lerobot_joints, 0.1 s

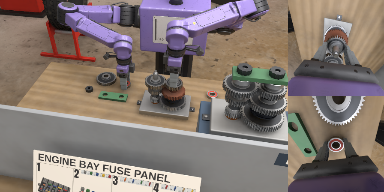R joints 117 62 64 134 -53 -96 10, 365 -192 814, 0 0 -100, -100 2 0, 48. L joints 134 19 62 91 -19 -97 -4, 478 43 954, 0 0 -100, 100 -3 0, 56. Torso joints 597. Base. Camera 1388 95 1662, -74 -14 -66, -18 98 -1
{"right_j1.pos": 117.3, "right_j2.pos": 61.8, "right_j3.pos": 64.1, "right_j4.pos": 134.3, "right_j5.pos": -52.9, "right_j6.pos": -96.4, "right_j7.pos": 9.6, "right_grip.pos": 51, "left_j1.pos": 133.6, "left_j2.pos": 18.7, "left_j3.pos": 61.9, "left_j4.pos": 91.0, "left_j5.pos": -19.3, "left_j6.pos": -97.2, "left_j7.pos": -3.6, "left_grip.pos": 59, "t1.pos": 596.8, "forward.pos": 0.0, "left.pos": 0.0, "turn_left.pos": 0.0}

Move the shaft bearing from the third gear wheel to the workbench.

{"right_j1.pos": 117.3, "right_j2.pos": 61.8, "right_j3.pos": 64.1, "right_j4.pos": 134.3, "right_j5.pos": -52.9, "right_j6.pos": -96.4, "right_j7.pos": 9.5, "right_grip.pos": 70, "left_j1.pos": 133.4, "left_j2.pos": 19.1, "left_j3.pos": 61.9, "left_j4.pos": 91.3, "left_j5.pos": -19.6, "left_j6.pos": -96.7, "left_j7.pos": -3.8, "left_grip.pos": 17, "t1.pos": 596.8, "forward.pos": 0.0, "left.pos": 0.0, "turn_left.pos": 0.0}
